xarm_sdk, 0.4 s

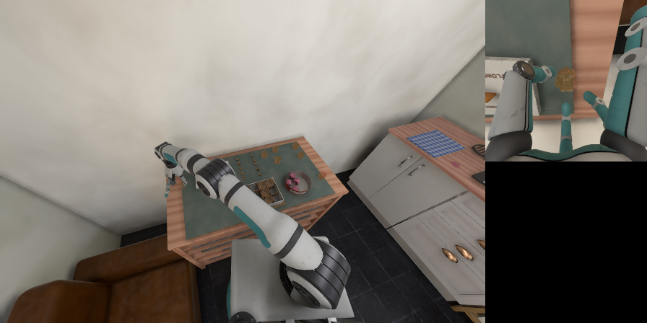R 559 538 86, 0 0 -100, 68 73 0, 66, tips 0 -41 146, 113 -37 129, 24 33 147, -24 34 147, -113 -36 129. Base. Camera 20 189 899, 64 -2 -77, -3 -100 0
arm.set_servo_cartesian([559.4, 537.7, 85.5, -179.8, 0.2, 137.2])
arm.set_gripper_position(354)
arm.move_thumb(0.0, -40.6, 146.5)
arm.move_index(113.1, -36.5, 128.9)
arm.move_middle(23.8, 33.4, 146.6)
arm.move_ring(-24.1, 33.5, 146.7)
arm.move_little(-112.5, -36.5, 129.3)
base.move(0.0, 0.0, 0.0)

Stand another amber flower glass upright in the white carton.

arm.set_servo_cartesian([559.8, 537.9, 83.8, -180.1, 0.1, 137.3])
arm.set_gripper_position(338)
arm.move_thumb(0.0, -38.1, 146.5)
arm.move_index(113.1, -36.9, 128.7)
arm.move_middle(22.8, 30.9, 146.6)
arm.move_ring(-22.1, 31.0, 146.7)
arm.move_little(-112.8, -37.1, 129.1)
base.move(-0.1, 0.0, 0.0)
